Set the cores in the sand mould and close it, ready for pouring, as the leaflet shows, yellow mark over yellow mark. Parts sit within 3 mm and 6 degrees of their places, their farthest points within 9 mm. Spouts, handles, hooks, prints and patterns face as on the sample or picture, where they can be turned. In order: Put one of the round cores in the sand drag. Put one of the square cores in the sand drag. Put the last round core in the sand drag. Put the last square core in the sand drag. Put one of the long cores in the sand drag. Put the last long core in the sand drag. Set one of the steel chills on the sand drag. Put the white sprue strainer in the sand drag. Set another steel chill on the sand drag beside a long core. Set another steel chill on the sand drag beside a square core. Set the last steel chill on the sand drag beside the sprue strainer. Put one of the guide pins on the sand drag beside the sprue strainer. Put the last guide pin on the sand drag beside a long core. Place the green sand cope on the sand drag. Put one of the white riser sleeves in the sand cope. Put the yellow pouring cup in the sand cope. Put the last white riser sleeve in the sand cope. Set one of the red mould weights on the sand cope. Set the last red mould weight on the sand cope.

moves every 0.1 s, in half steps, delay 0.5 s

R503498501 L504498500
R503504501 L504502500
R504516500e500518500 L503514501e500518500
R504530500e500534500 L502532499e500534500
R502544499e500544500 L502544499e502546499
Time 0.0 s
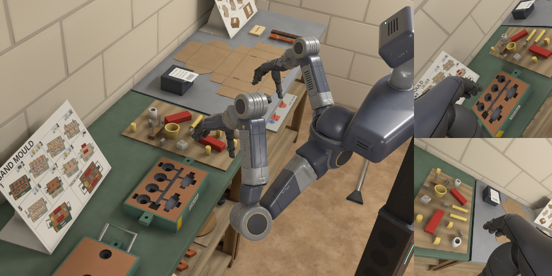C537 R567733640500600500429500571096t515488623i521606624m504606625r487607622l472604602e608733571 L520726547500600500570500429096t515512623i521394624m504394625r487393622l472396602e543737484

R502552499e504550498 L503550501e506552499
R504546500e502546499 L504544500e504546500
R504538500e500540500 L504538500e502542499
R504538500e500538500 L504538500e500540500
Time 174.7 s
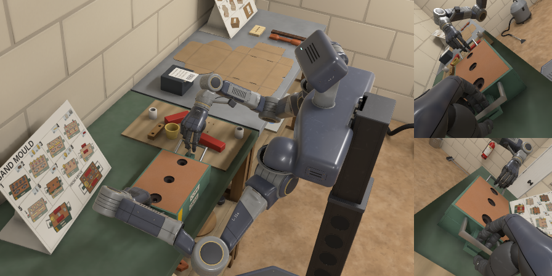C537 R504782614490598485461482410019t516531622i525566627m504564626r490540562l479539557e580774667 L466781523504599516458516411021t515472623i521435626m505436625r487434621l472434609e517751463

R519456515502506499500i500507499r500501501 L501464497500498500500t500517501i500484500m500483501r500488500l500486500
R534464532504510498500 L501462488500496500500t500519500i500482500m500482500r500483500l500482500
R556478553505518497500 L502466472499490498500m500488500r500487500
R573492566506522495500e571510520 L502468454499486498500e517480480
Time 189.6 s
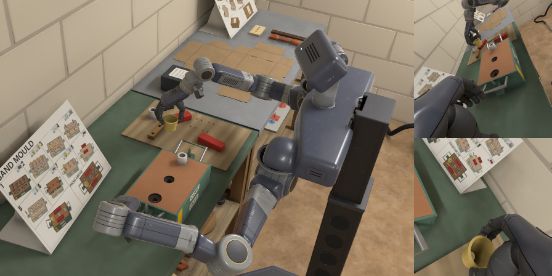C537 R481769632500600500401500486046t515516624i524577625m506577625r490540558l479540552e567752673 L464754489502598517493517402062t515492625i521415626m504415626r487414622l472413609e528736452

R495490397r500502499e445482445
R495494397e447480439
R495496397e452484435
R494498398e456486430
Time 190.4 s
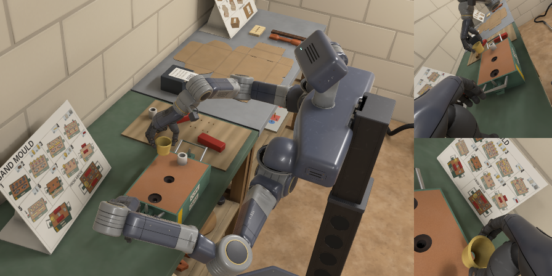C537 R477763586500600500401500486046t515516624i524577625m506577625r490543556l478542551e542742651 L464754489502598517493517402062t515492625i521415626m504415626r487414622l472413609e528736452

R497516414
R496520430
R499524453
R502524477
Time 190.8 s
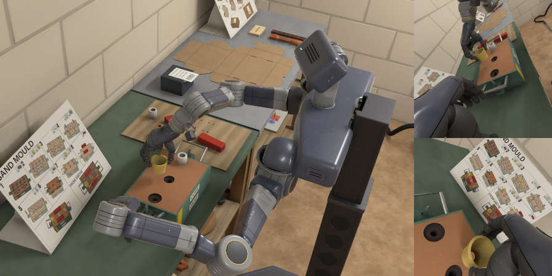C537 R475764563500600500401500486046t515516624i524577625m506577625r490543556l478542551e534739634 L464755489502598517493517402062t515492625i521415626m504415626r487414622l472413609e528737452

R503514492
hold
R504498503
hold
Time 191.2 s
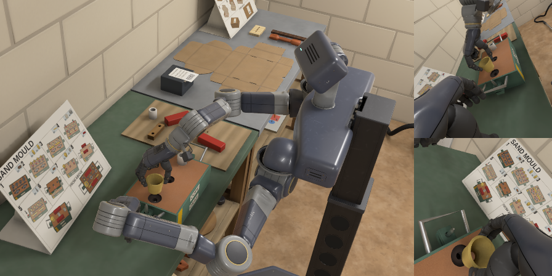C537 R474769547500600500401500486046t515516624i524577625m506577625r490543556l478542551e532739621 L464754489502598517493517402062t515492625i521415626m504415626r487414622l472413609e528737452

hold
R504500500
R507504501499500498500
R507506501
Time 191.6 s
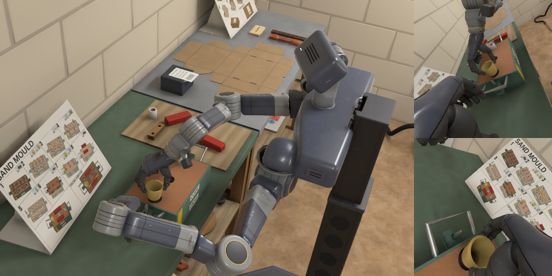C537 R474771546499600500401499486046t515516624i524577625m506577625r490543556l478542551e532740620 L464754489502598517493517402062t515492625i521415626m504415626r487414622l472413609e528737452

R504506503e501500502
R503508501e501498502
R503508501
R503506501
R503506501
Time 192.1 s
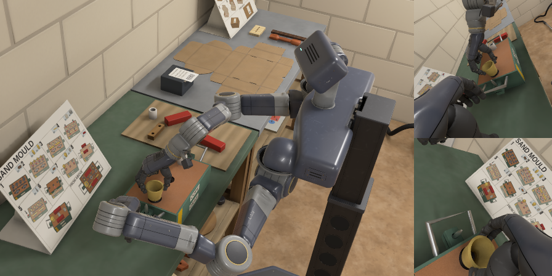C537 R475772546500600499401500486046t515516624i524577625m506577625r490543556l478542551e532741620 L464754489502598517493517402062t515492625i521415626m504415626r487414622l472413609e528737452

R503506501
R503506501
hold
R504502503
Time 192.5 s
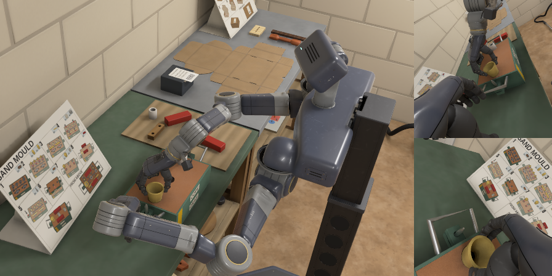C537 R475774546500600499401500486046t515516624i524577625m506577625r490543556l478542551e532741621 L464754489502598517493517402062t515492625i521415626m504415626r487414622l472413609e528736452

hold
hold
R503498501
hold
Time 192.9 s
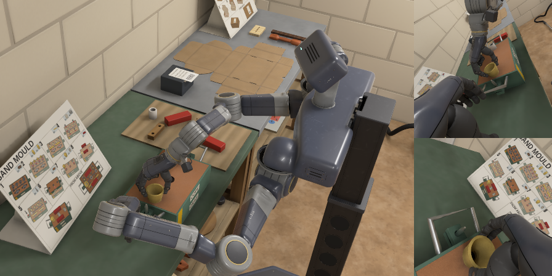C537 R475775546500600499401500486046t515516624i524577625m506577625r490543556l478542551e532742621 L464754489502598517493517402062t515492625i521415626m504415626r487414622l472413609e528736452

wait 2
Rt501515498i499492499m500493499
Rt500506500i500497500m500497500
Rt500499500i500501500m500501500
Rt500498500i500502500m500502500
Rt500497500i500503500m500503500
Rt500497500i500504500m500504500
Rt500492500i500508500m500508500r500498504l500499503
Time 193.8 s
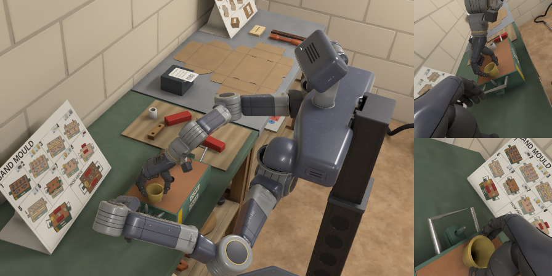C537 R474775546500600499401500486047t515515624i524577626m506577625r490543556l478542551e532742621 L464754489502598517493517402062t515492625i521415626m504415626r487414622l472413609e528736452

Rr500499504
Rr500498507l501498506
Rl500499504
Rt500503500i499498500m500497500r500499506l501499505
R503484501t500505500i499496500m500495500
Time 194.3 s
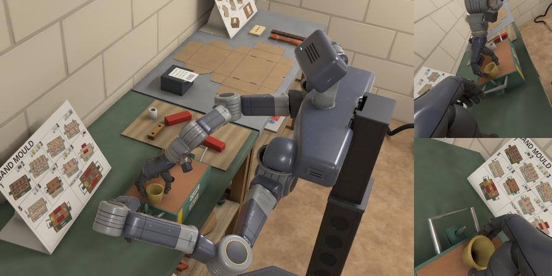C537 R474775546500600499401500486058t515510625i524583626m506583625r490542557l478541551e532742621 L464754489502598517493517402062t515492625i521415626m504415626r487414622l472413609e528736452

R504464503t500505500i500496500m500495500
R502460521t500504500i500496500m500495500l500500501
R500470545500502500500t500504500i500496500
R497482573500504500500t500501500i500499500m500499500
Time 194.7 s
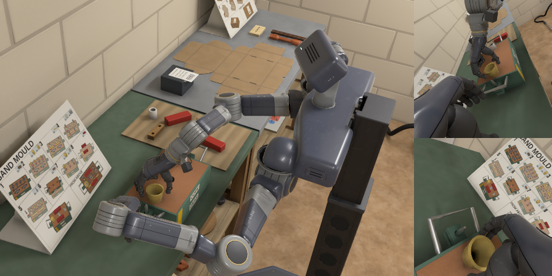C537 R474775546500600499401500486066t515506624i524587626m506587625r490540564l478539557e532742621 L464754489502598517493517402062t515492625i521415626m504415626r487414622l472413609e528736452

R493490593500504500500t500507499i500497499m500497499r500500498l500500499e514502569
R492496605500506500500t500501500i500499500m500499500r500500499l501500500
R491498607500506500500t500507500i500496500m500496500r500500499l500500499
R492502605500506500500t500499500i500500501m500501500r500500501l500500501
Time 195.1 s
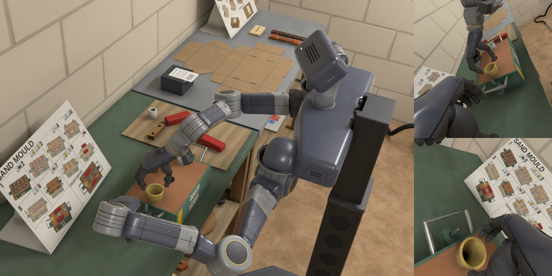C537 R474768550500600499401500486054t515512624i524581626m506580625r490540566l479539560e532739624 L464754489502598517493518402062t515492625i521415626m504415626r487414622l472413609e528736452

R492504605500506500500e533512566
R493504606502506499500t500497500i500501500m500502500e532506560
R493506606502506499500e534508555
R492506605500504500500e537512551
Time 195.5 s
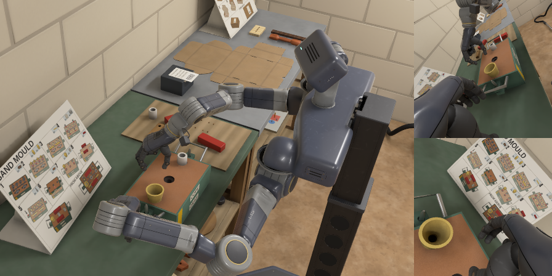C537 R472767572500600499400500490048t515516624i524579625m506578625r490540565l479539559e537742640 L464754489502598517493517402062t515492625i521415626m504415626r487414622l472413609e528736452

R492506605500504500500e537510546
R492508605500506500500
R492508605500506500500
R492510605500506500500
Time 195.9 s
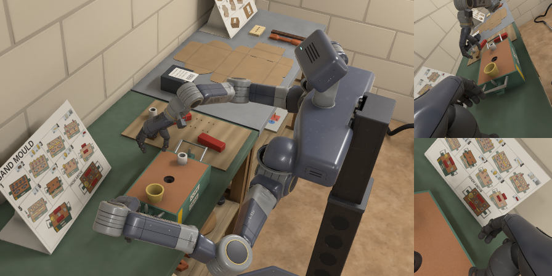C537 R470768596500600500400500495049t515515624i524579626m506579625r490540566l479539560e545744654 L464754489502598517493518402062t515492625i521415626m504415626r487414622l472413609e528736452

R493510606501506502500e533504530
R492510605501506502500e530498528
R492512605500506500500
R492514605500506500500
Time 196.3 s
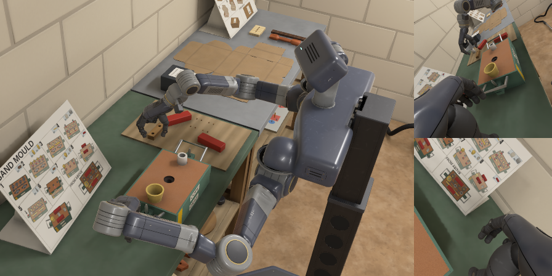C537 R467770619500600499400500499049t515515624i524579626m506579625r490540566l479539560e553747663 L464754489502598517493517402062t515492625i521415626m504415626r487414622l472413609e528736452

R494514604500506500500
R494516604500506500500
R492518605503506501500
R492520600503506501500e503490505
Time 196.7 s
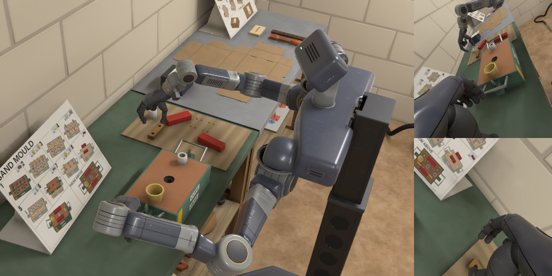C537 R465773642500600499400500503049t515515624i524579626m506579625r490540566l479539560e560748670 L464754489502598517493517402062t515492625i521415626m504415626r487414622l472413609e528736452

R493522593501506502500
R497526571
R499526543500502500500
R500516518
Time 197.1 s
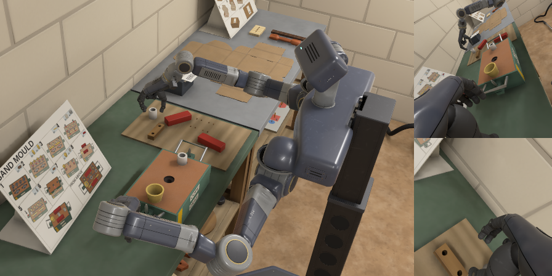C537 R462777666500600500400500508049t515515624i524579626m506579625r490540566l479539560e563748672 L464754489502598517493517402062t515492625i521415626m504415626r487414622l472413609e528736452

R502504504
hold
hold
hold
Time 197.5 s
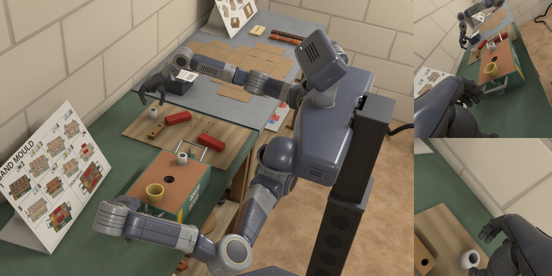C537 R461783681500600500401500511049t515515624i524579626m506579625r490540566l479539560e563747672 L464754489502598517493517402062t515492625i521415626m504415626r487414622l472413609e528736452

R504514500
R504528500501502502500
R503534501
R503532501
R504526500
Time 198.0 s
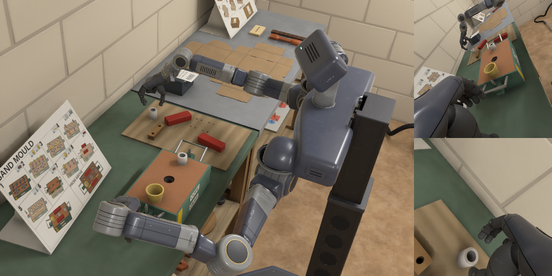C537 R461783682500600500401500511049t515515624i524579626m506579625r490540566l479539560e563748672 L464754489502598517493517402062t515492625i521415626m504415626r487414622l472413609e528736452

R504518500
R503508501
R503502501
hold
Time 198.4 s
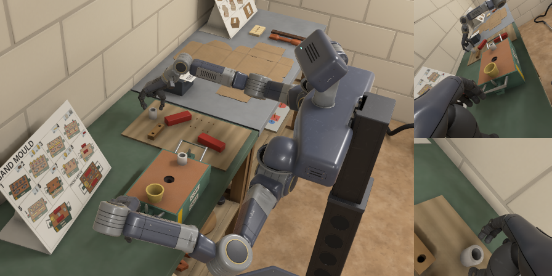C537 R461790682500600500401500512049t515515624i524579626m506579625r490540566l479539560e564752671 L464754489502598517493517402062t515492625i521415626m504415626r487414622l472413609e528736452

Rt500505500i500496500m500496500
Ri500495500m500495500
Rt500505500i500495500m500495500
Rt500504500i500494500m500495500
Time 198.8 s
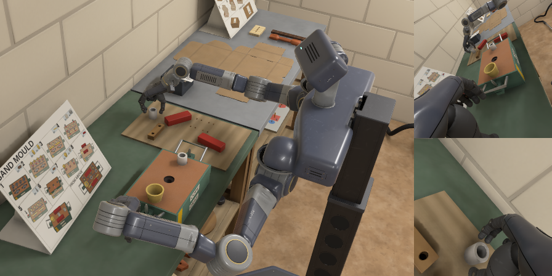C537 R461793682500600500401500512049t515515624i524579626m506579625r490540566l479539560e564753670 L464754489502598517493517402062t515492625i521415626m504415626r487414622l472413609e528736452

Rt500504500i500494500m500495500
Rt500504500i500494500m500495500
Rt500504500i500494500m500495500
Rt500501500i500499500m500495500
Rt500499500m500495500
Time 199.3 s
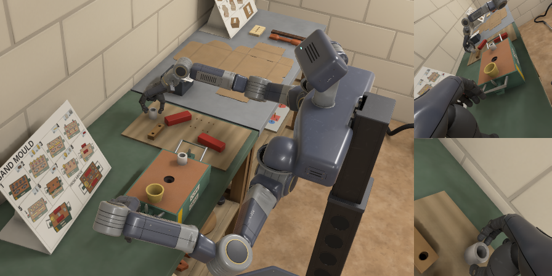C537 R461793682500600500401500512038t515520624i524573626m506573625r490540566l479539560e564753670 L464754489502598517493517402062t515492625i521415626m504415626r487414622l472413609e528736452

Rt500507499i499495499m500499499r500500499l500500499
Rt501515497i499492498m500497498r500500497l501500497
Rt501512498i500494499m500498499
R502496499t501512497i499493498m500496498r500500497l501501497
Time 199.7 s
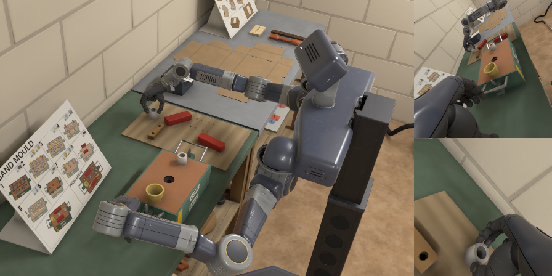C537 R461793682500600500401500512031t515522625i524568626m506568625r490540566l479539560e564753670 L464754489502598517493517402062t515492625i521415626m504415626r487414622l472413609e528736452

R504478494t501513497m500495498r500500497l501500497
R506458481r500500497l500500498
R514450453i499492498r500500497l500500498e505486511
R519452426t502513497r500500497l500500498e507490510
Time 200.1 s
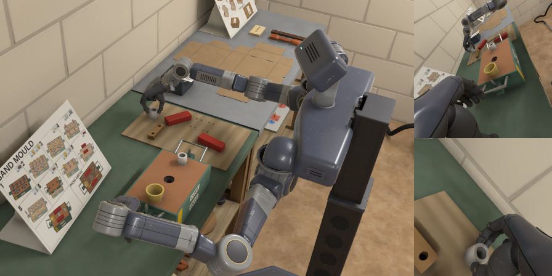C537 R461793682500600500401500512029t515523624i524567626m506567625r490540564l479539558e564753670 L464754489502598517493517402062t515492625i521415626m504415626r487414622l472413609e528736452

R521458409t502514497l500501498e504496504
R522464402t502516496i499491498m500494498r500501498l500501498
R523470399t502517496i499490498m499493498
R523476399r500501498l500501499
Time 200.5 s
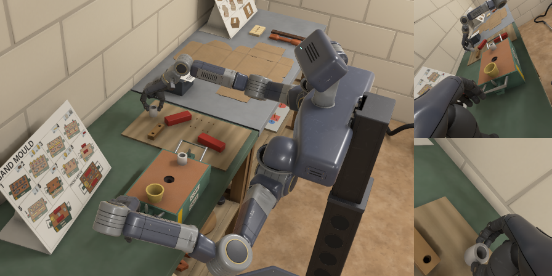C537 R462786676500600500401500512028t515524624i524567626m506567625r490540560l479539555e565751672 L464754489502598517493517402062t515492625i521415626m504415626r487414622l472413609e528736452

R523478399i498490497r499501499l500501499e480494488
R523478399e475488486
R523480399
R523484399r500502499
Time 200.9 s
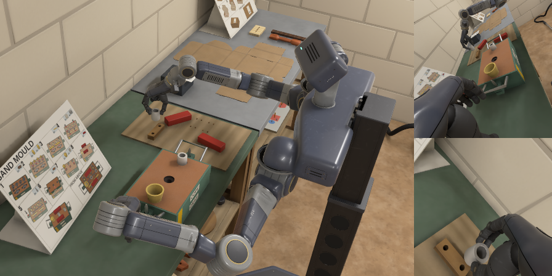C537 R466778655499600501401499512028t515524624i524567626m506567625r490541558l479540552e565751672 L464754489502598517493517402062t515492625i521415626m504415626r487414622l472413609e528736452

R522484397
R523484399
R525486398e459486462
R524488396e456482457
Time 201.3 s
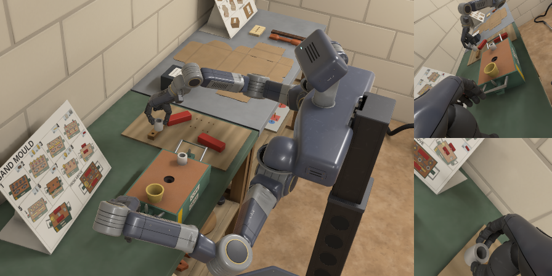C537 R471773632499600501401499512028t515524624i524567626m506567625r490542557l478541551e560750669 L464754489502598517493517402062t515492625i521415626m504415626r487414622l472413609e528736452

R522488397e454484449
R522492397e455488442
R523494399e457488437
R524498401e461492432
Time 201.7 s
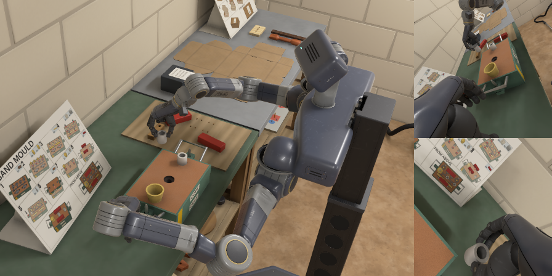C537 R476770609500600501401500512028t515524624i524567626m506567625r490543556l478541551e551748661 L464754489502598517493517402062t515492625i521415626m504415626r487414622l472413609e528736452

R521502413e469492437
R518506428
R512514453
R507520474
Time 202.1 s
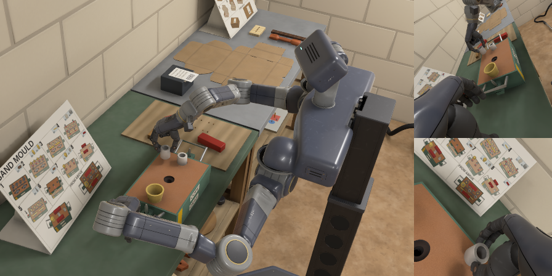C537 R480769586500600500401500512028t515524624i524567626m506567625r490543556l478541551e542745649 L464755489502598517493517402062t515492625i521415626m504415626r487414622l472413609e528736452

R504514491
hold
hold
hold
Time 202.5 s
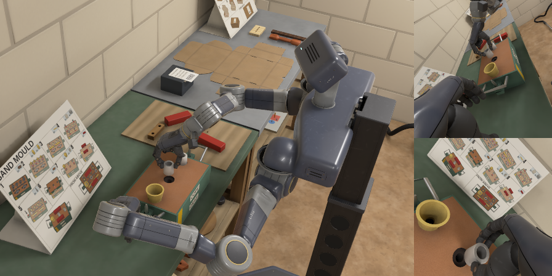C537 R484771570500600501401500512028t515524624i524567626m506567625r490543556l478541551e536744637 L464754489502598517493517402062t515492625i521415626m504415626r487414622l472413609e528736452

R504500500
R504502500498500501500
R504502500499500503500
R503504501499500503500
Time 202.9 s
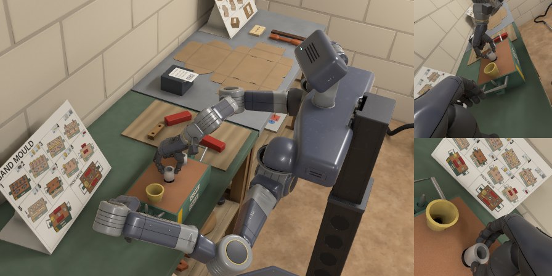C537 R484772569500600500401500512028t515524624i524567626m506567625r490543556l478541551e536745636 L464754489502598517493517402062t515492625i521415626m504415626r487414622l472413609e528736452

R503508501
R503508501
R503508501
R503508501
R503508501
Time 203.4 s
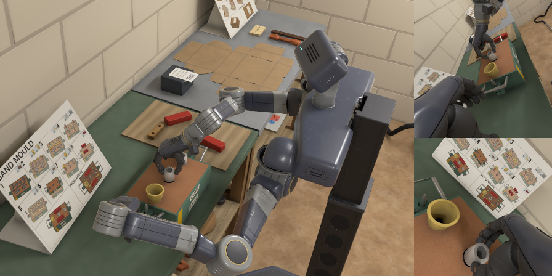C537 R484773568499600500401499512028t515524624i524567626m506567625r490543556l478541551e537746637 L464754489502598517493517402062t515492625i521415626m504415626r487414622l472413609e528736452

hold
hold
R503502501t501513497i499493498m501496498
Rt500504499i500497499m500498499
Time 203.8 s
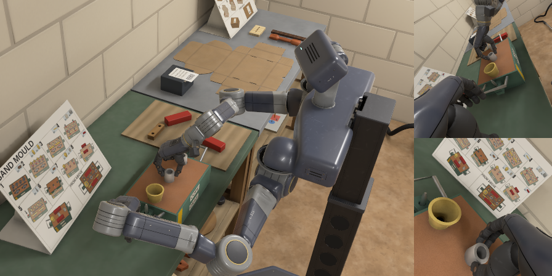C537 R484775568499600500401499512028t515524624i524567626m506567625r490543556l478541551e537747637 L464754489502598517493517402062t515492625i521415626m504415626r487414622l472413609e528736452

Rt500499500i500501500m500501500
Rt500498500i500502500m499502500
Rt500497500i500503500m500503500
Rt500496500i500504500m500504500
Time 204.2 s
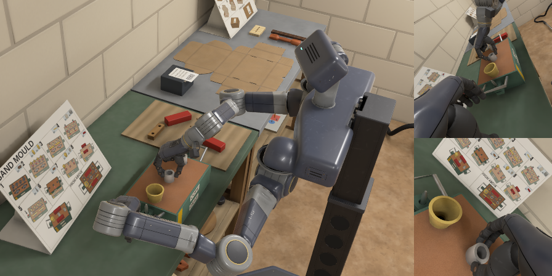C537 R484776568499600499401499512028t515524624i524567625m506567625r490543556l478541551e537748637 L464754489502598517493517402062t515492625i521415626m504415626r487414622l472413609e528736452

Rt500494500i500508500m500507500r500498503l500500503
Rt500497500l500499503
Rm501504501r500498506l501498506
Rr500500504
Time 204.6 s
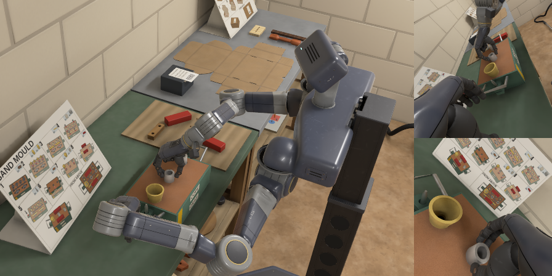C537 R484776568499600500401499512033t515521624i524569625m505569625r490543556l478541551e537748637 L464755489502598517493517402062t515492625i521415626m504415626r487414622l472413609e528736452

R503494501t500498500i500503500m501503500r500500503l500500503
R503478501r500500502l500500502
R505462506500498500500m500502500r500500502
R516464528500488500500r500500502e507484532
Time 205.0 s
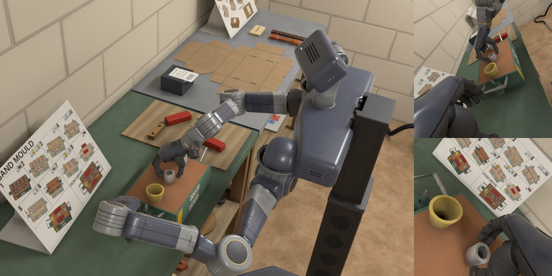C537 R484776568499600500401499512045t515517624i524577626m506576625r490541560l478540555e537748637 L464754489502598517493517402062t515492625i521415626m504415626r487414622l472413609e528736452

R528474551500478500500r500500502l501500501
R539482572499470498500
R545488585500466496500r500499501
R547494588501462497500e568522587
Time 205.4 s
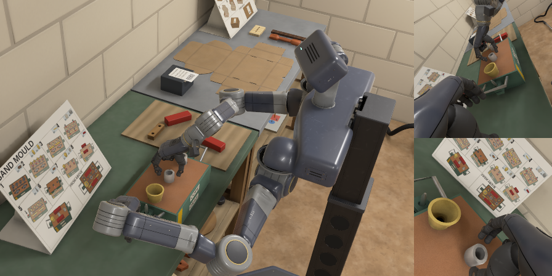C537 R484772569499600499401499511049t514515624i524579626m507579625r490541564l478539558e537746637 L464754489502598517493517402062t515492625i521415626m504415626r487414622l472413609e528736452

R546496587501462497500e575520583
R546498587501464497500e581524573
R546502587501462497500e583526559
R546504587501462497500e583526550
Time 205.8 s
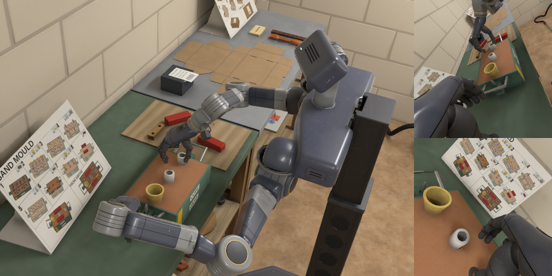C537 R492768583500600499400500490049t514515624i524579625m507579625r490541566l479539559e546748653 L464754489502598517493517402062t515492625i521415626m504415626r487414622l472413609e528736452

R547506588501462497500e582526539
R547512588503462496500e580526529
R546516587504462498500e575524520
R546524587502462499500e572524513
